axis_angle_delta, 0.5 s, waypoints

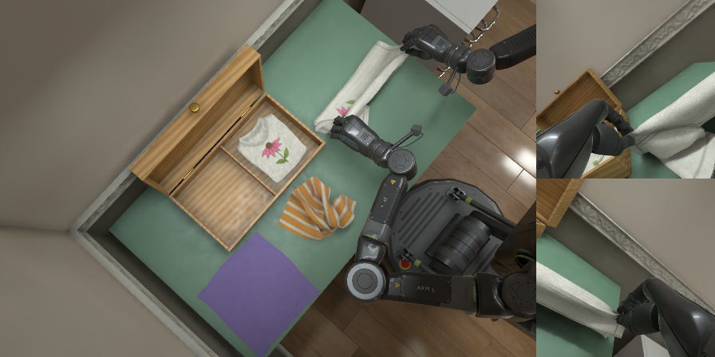R 607 -181 877, 46 0 -89, 89 0 46, 0, tips 16 38 125, 22 51 126, 5 51 127, -12 47 122, -28 49 109. L 600 116 869, 50 0 -87, -87 0 -50, 0, tips 16 -37 126, 22 -52 126, 8 -52 126, -12 -47 122, -27 -49 109. Base. Camera 529 511 2115, 10 -12 -99, -75 -66 0

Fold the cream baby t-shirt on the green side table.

right position: 0.1 0.0 -1.6; rotation: -0.09 0.36 -0.93 5.3; thumb: 0.4 3.9 -2.1; index: -0.4 -2.2 -1.1; middle: 0.0 -1.4 -0.8; ring: 0.0 0.0 0.0; little: 0.0 0.1 0.0
left position: 0.3 0.1 -1.6; rotation: 0.01 -1.00 0.00 4.8; gripper: 0.0; thumb: 0.4 -4.0 -2.1; index: -0.3 2.3 -1.1; middle: -0.3 1.2 -0.6; ring: 0.0 0.0 0.0; little: 0.0 0.0 0.0
base: 0.0 0.0 0.0
